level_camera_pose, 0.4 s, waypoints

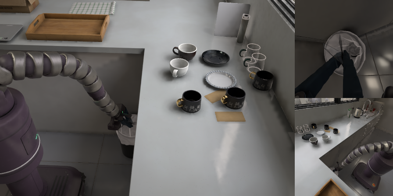R -104 1273 1239, 41 86 31, -15 40 -90, 2. Camera 1578, 1 64 77, 100 -1 0
R474818560541586531485540410002

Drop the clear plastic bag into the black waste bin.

R474822560542585531486540409000
